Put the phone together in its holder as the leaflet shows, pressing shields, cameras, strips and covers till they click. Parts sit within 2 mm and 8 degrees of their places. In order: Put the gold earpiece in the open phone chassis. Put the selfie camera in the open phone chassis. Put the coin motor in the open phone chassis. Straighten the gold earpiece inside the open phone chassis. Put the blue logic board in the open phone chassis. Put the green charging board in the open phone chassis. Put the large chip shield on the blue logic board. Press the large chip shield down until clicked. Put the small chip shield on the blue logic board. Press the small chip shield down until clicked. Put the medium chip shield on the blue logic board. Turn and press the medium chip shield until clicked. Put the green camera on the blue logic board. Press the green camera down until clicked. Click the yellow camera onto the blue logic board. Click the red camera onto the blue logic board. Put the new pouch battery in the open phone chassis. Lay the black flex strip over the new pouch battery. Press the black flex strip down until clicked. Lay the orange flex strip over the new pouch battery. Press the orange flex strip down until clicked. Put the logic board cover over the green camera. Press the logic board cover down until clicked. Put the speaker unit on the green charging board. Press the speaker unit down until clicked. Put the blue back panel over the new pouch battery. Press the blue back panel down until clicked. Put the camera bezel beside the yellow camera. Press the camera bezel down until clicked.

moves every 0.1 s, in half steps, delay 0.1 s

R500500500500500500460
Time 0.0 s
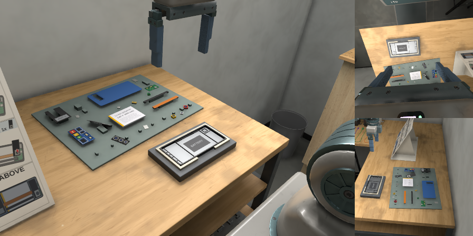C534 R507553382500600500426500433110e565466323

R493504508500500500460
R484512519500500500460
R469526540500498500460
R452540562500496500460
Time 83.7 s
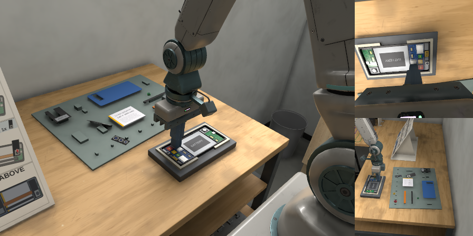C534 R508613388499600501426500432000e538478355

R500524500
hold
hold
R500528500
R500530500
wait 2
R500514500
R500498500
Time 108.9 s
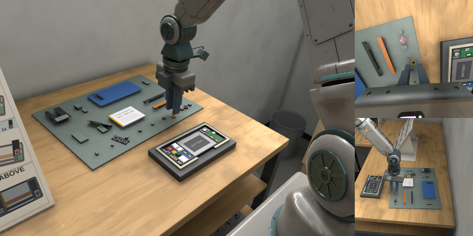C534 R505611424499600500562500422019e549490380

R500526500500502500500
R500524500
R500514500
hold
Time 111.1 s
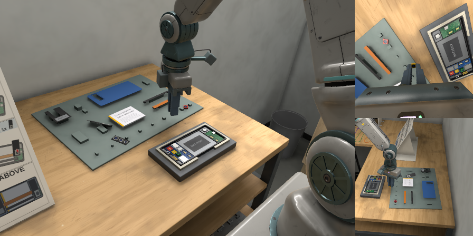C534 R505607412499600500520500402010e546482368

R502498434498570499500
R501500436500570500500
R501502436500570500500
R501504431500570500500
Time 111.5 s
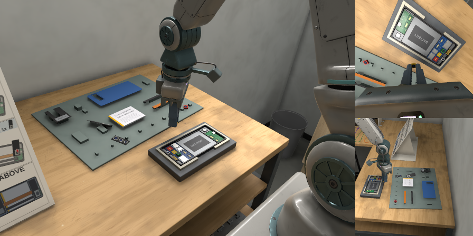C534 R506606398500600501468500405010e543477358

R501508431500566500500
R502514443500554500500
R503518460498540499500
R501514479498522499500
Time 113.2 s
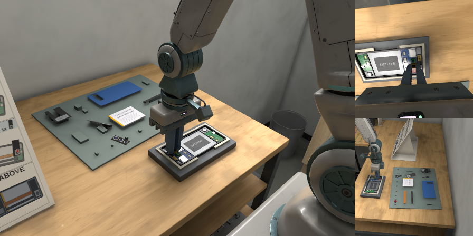C534 R507612383500600500425500433010e538477353

R500506500
R500500500500500500505
hold
R500500500
R500496500
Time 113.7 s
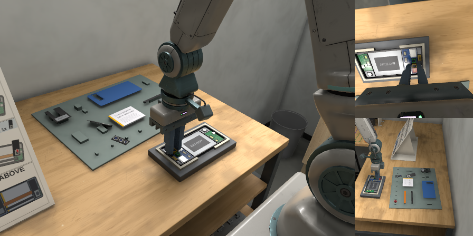C534 R507612383500600500425500433015e538477353

R502492501
R502482508497502501500
R502476520496508500500
R509476552489518498500
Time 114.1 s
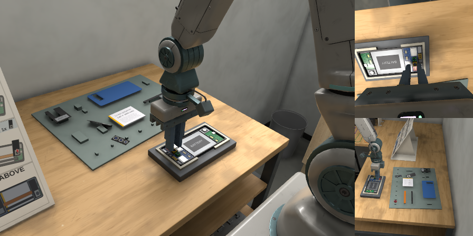C534 R507609385500600499424499435015e540476352

R514480583483526497506
R518490606479536497500
R519496616475542495500
R520500619475544492500
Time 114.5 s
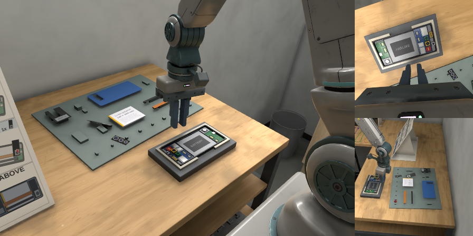C534 R510606406501599484410493457015e541482366

R519500621476544490500
R518504618477542488500
R519508613479538488500
R514516590484528488500
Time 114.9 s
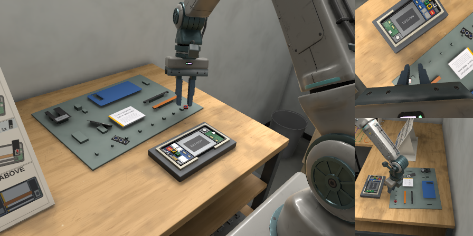C534 R514607432501594466401497488021e538499386

R510520562491518492500
R503516530495508497500
hold
R500502500
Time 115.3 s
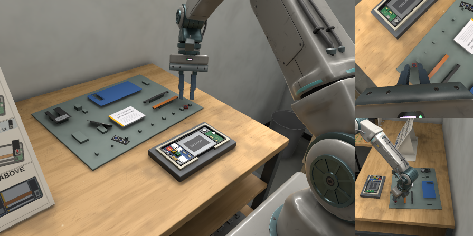C534 R515610440501592460400500496021e537508393

hold
hold
R500510496
R501520491500502500500
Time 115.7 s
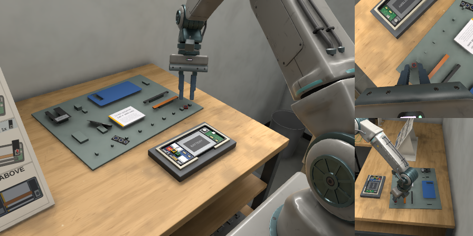C534 R515611440501592461400500496021e537508393

R499524490
R501522491502500501500
R501514494
hold
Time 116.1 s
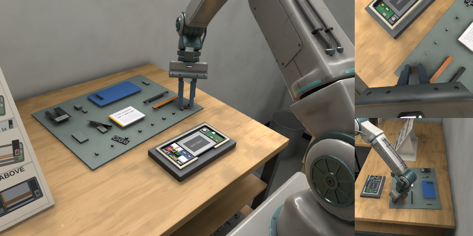C534 R515615438501592461400499497021e537509393

R500500500
R500500500500500500488
hold
hold
hold
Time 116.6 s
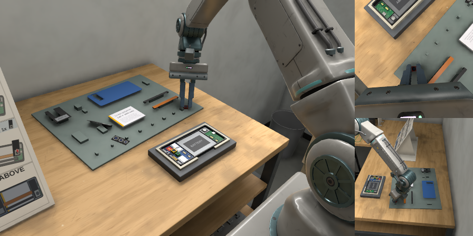C534 R516616438501592461400499497012e537509393

hold
R500498500500500500496
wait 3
R500494500
R498486499
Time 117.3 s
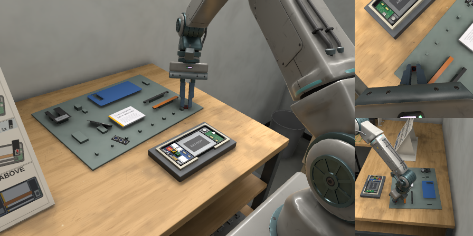C534 R515615438501592461400499497012e537508393

R499474495500496500500
R498464485500492500500
R494462464503484499500
R487466439503478499500
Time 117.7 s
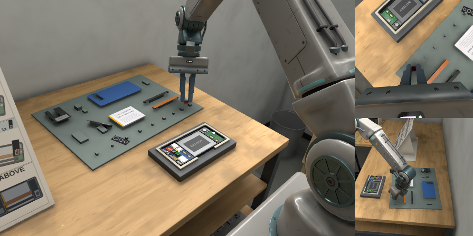C534 R515608434503593462400499490012e537503389

R481478410502468501500
R477488391502458501500
R476496381501452498500
R477498379499452497500
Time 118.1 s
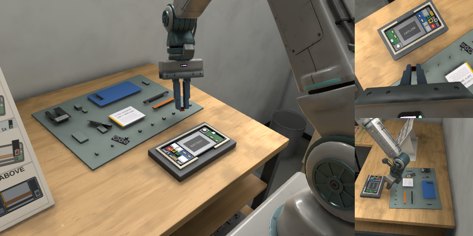C534 R510605412513593466407500462012e534491375

R477502382497456498500
R479506387497460498500
R482516410497468498500
R487520439498478499500
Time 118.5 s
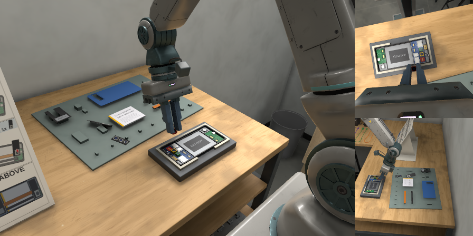C534 R506607388525592471423500436012e531485364

R494516471497490501500
R498508492
hold
hold
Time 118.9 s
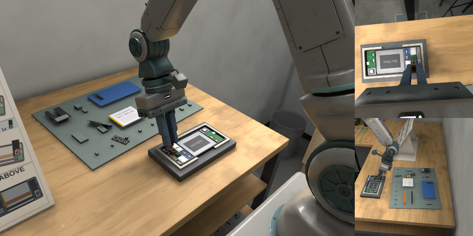C534 R505609385526592471426499433012e530486364

R500500500
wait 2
R498502499
R498504499501500498500
R498506499
R500510500
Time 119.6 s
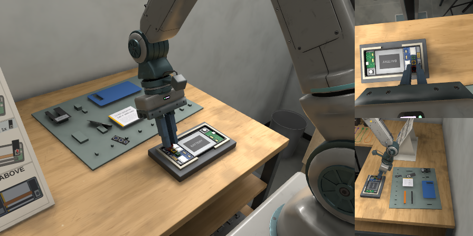C534 R505610384526592471426500433012e529486364

R502516501
R500518500
R500514500
hold
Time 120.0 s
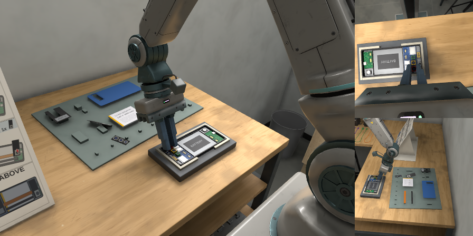C534 R505612384526592471426500433012e528487365

hold
R500506500
R500502500502500501510
R500500500500500500504
hold
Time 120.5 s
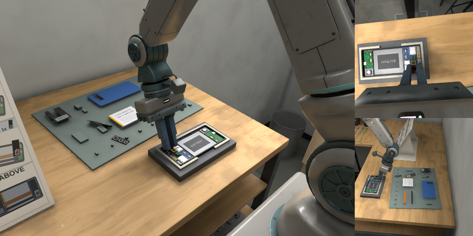C534 R505612385526592472426500433018e528487365

R500494500
R499488502
R492488509502500504500
R481490521504498505500
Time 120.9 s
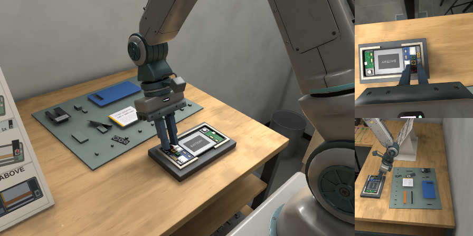C534 R505610385526592471426500433016e529486364

R463494543508498510500
R443496564514496515540
R430500582520494521540
R422502588525492524540
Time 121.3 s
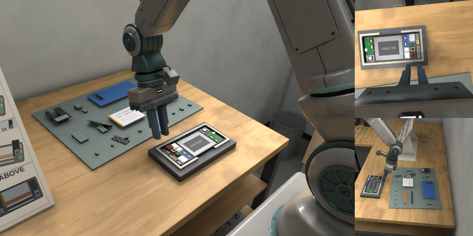C534 R495609395518596479427499431031e527488366

R421502590525494524540
R425502583523494521533
R442502566517496515500
R462502545510496511500
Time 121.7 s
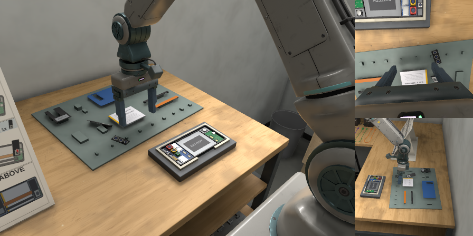C534 R479609414503600496431499428089e524493370

R481500524506498506500
R492500509
hold
hold
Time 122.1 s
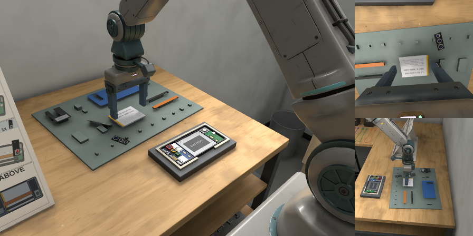C534 R475609418500600499432499427089e523494371

hold
R501510498
R501520498
R500526500
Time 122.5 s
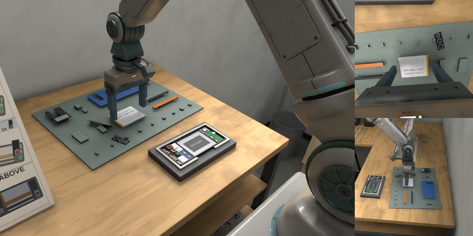C534 R475612418500600499432499427089e523495372

R500524500
R500516500
R500504500502500501500
hold
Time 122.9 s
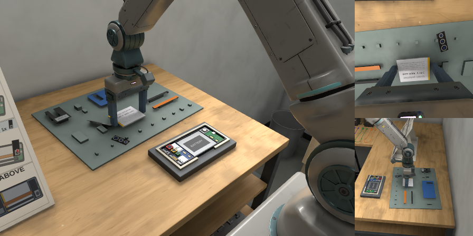C534 R475615418500600500431500427089e522497373

R503498499500500500490
R502500501
R500500500
hold
hold
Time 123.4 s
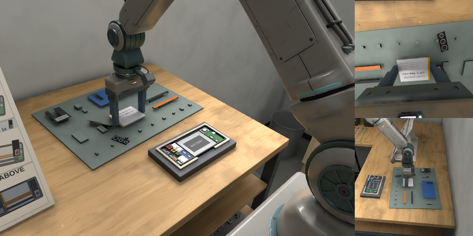C534 R475615418500600500431500427081e522496372

hold
R500498500
R500494500
R504484498
R513474494
R536470479500502500500
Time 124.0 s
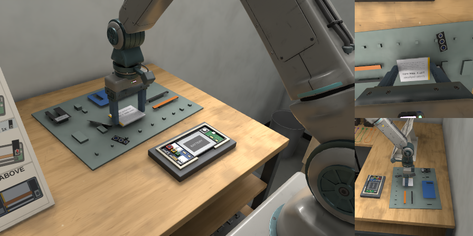C534 R476613417500600500432500427081e524494371

R560472466497504501500
R584480452496504500500
R599490443496504500500
R605496437497506498500
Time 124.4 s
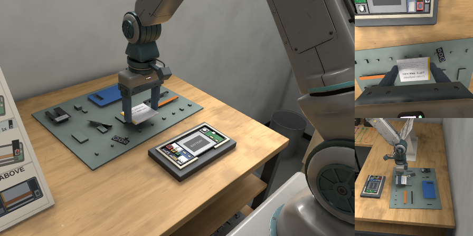C534 R490608410499600498430498429081e534484365

R607500438497506498500
R606502440497504498500
R599502443496504500500
R579506454496504500500
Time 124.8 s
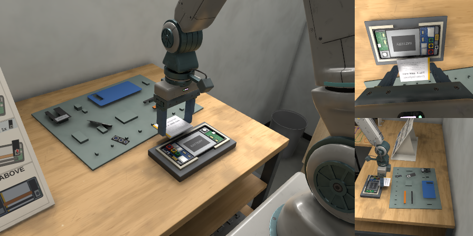C534 R513608396500600496427497431081e545476357

R554510467
R528510484
hold
hold
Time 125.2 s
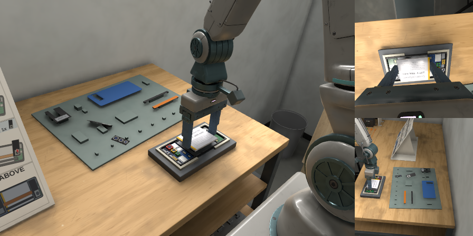C534 R523609391500600495426496433081e548475356

R500500500
hold
hold
R499502502
R497506501498502499500
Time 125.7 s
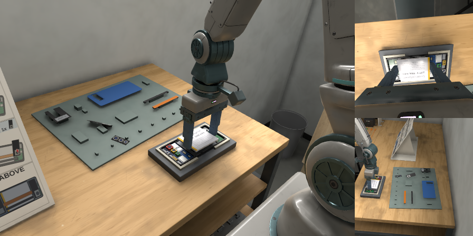C534 R523610391500600495426497432081e548475356

R498510499
R500512500
R501508503
R501504505503500499500
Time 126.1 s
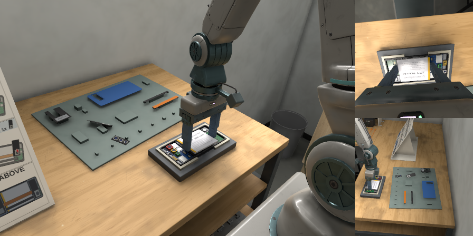C534 R523612391501600494426496433081e547477358

R501504503507500500500
R501506498512500500506
R501504498509500501500
R500502500
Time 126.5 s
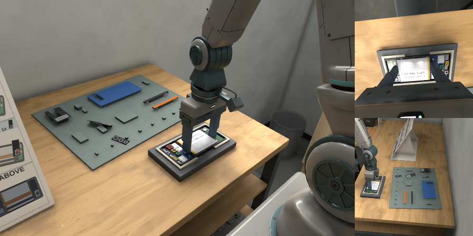C534 R523613391501600500426500433087e545476356

hold
hold
R500496500
R500492500
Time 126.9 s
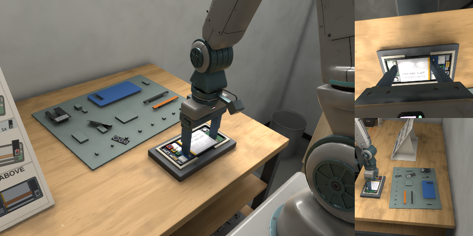C534 R523613391501600500426500433087e546476356

R500490500
R500492500
hold
R500498500
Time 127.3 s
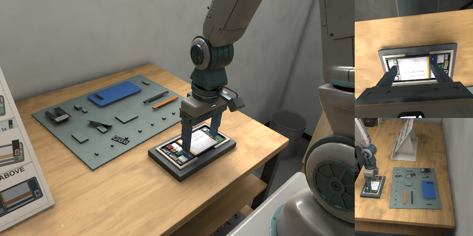C534 R523611391501600500426501433087e546475355

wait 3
R500498500
R500494500
R497490505
R491488515
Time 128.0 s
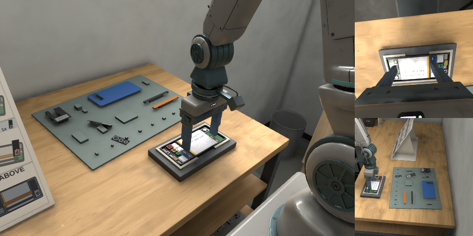C534 R523610391501600500426501433087e547475354

R479488539500498500500
R467490564500498500523
R455494587500496500500
R448498599499496502500
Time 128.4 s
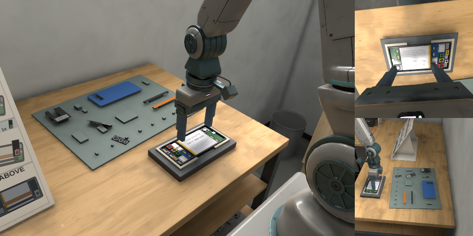C534 R517608401501600500427500432109e544478360

R447500605499496502500
R445500607502496501500
R444500606502494501500
R445500604
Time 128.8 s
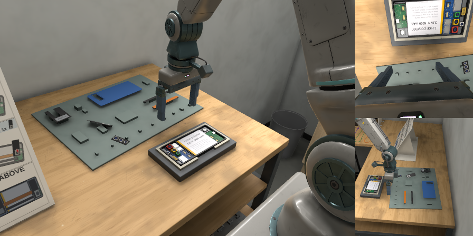C534 R505608424500600500429500430110e538488373

R447502601502496501500
R450504596502496501500
R460506574
R474510552502498501500
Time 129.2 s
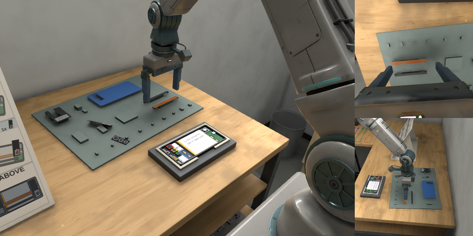C534 R494608445500600499431499428110e533501384

R486506527
R495504509
R500500500500500500500
hold
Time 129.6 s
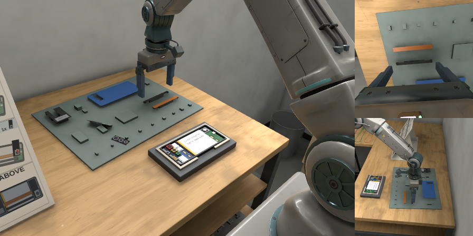C534 R492610450499600500432499427110e531504387

R500500500
hold
R500502500
R498510499
R498520499
